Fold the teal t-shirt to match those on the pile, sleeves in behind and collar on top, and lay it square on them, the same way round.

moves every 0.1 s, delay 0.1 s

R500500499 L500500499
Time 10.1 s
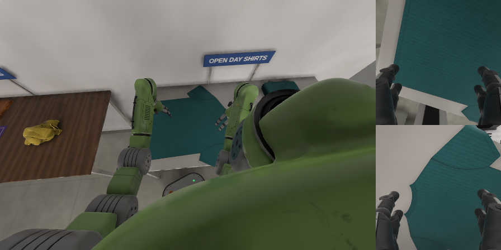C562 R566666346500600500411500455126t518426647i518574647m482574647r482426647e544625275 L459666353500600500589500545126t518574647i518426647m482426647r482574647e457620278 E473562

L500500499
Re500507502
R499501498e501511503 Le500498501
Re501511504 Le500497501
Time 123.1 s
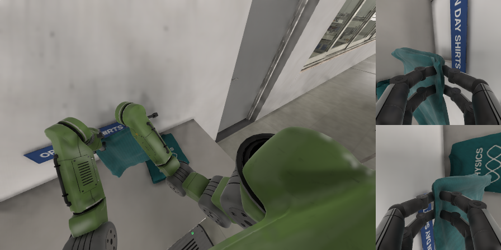C546 R443619369477579557539561431002t517490645i518508643m482509643r482490645e495627299 L401618340467581548465442574002t520510644i518492643m482492644r482511645e441613249 E466546

B490452484
B491458486
B493464488
B495470490
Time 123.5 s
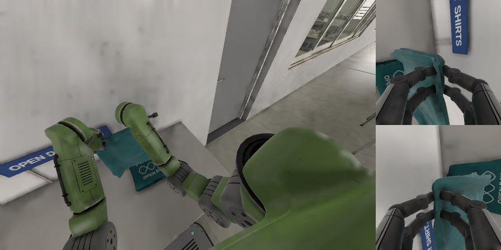C546 R443619369477579557539561431002t517490645i518508643m482509643r482490645e496627300 L401618340466581548465442574002t520510644i518492643m482492644r482511645e441613250 E466546

B495475492
B496482494
B498489496
hold
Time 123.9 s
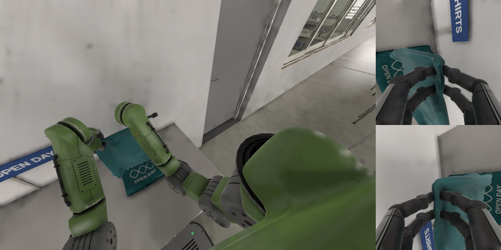C546 R443619369477579557539561431002t517490645i518508643m482509643r482490645e497627300 L401619340466581548465442574002t520510644i518492643m482492644r482511645e443613250 E466546

hold
hold
hold
hold
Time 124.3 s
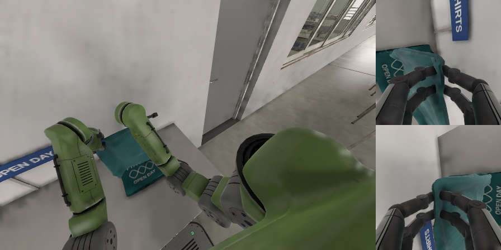C546 R443619369477579557539561431002t517490645i518508643m482509643r482490645e499627302 L401619340467581548465442574002t520510644i518492643m482492644r482511645e445613252 E466546

hold
hold
hold
hold
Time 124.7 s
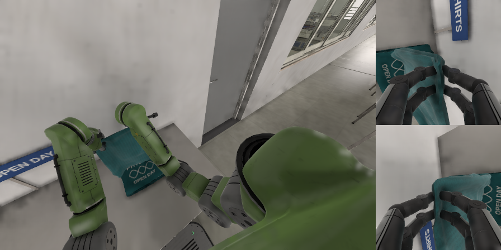C546 R443618369477579557539562431002t517490645i518508643m482509643r482490645e499627301 L401618340467581548465442574002t520510644i518492643m482492644r482511645e444613251 E466546

hold
hold
hold
hold
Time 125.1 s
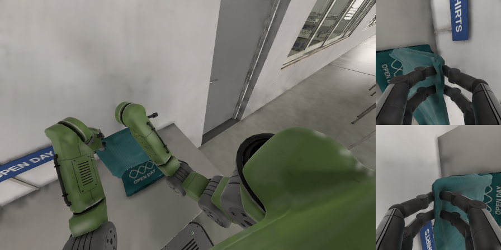C546 R443619369477579557539561431002t517490645i518508643m482509643r482490645e499627301 L401619340467581548465442574002t520510644i518492643m482492644r482511645e444613252 E466546

hold
hold
hold
hold
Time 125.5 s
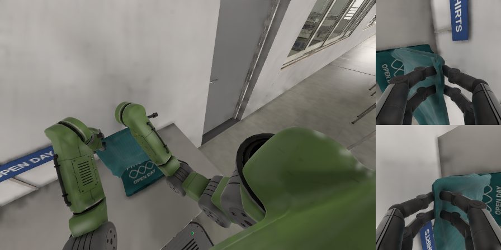C546 R443618369477579557539562431002t517490645i518508643m482509643r482490645e499627301 L401619340467581548465442574002t520510644i518492643m482492644r482511645e444613251 E466546

hold
hold
hold
R500500501 L500500500
R499499502 L498500502
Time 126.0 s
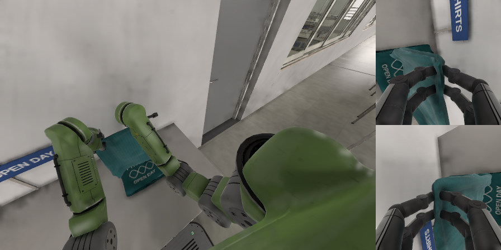C546 R443618369477579557539561431002t517490645i518508643m482509643r482490645e499627301 L401619340467581548465442574002t520510644i518492643m482492644r482511645e444613251 E466546

R497499505 L496499505
R495499507 L495498507
R493499509 L493498509
R492498510500501501500 L491498510500501500500
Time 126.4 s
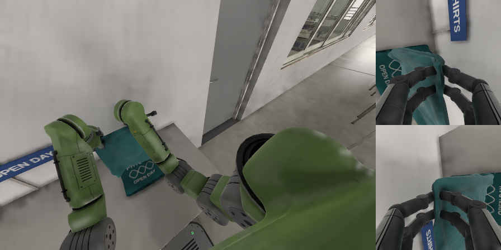C546 R441618372477579557539561431002t517490645i518508643m482509643r482490645e498626303 L399618343467581548465443574002t520510644i518492643m482492644r482511645e443612254 E466546

R491497512 L490498512
R489497513 L489498514
R488497515 L488497516
R487498516 L487497517
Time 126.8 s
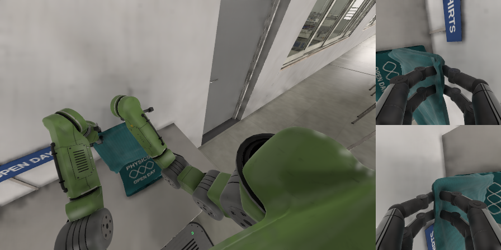C546 R436617378477579557538561431002t517490645i518508643m482509643r482490645e494622306 L394617349467582548466443575002t520510644i518492643m482492644r482511645e440609259 E466546

R486498518501501500500 L486498518
R486499519 L485499518
R486499519 L485499519
R485499519500500501500 L485499519
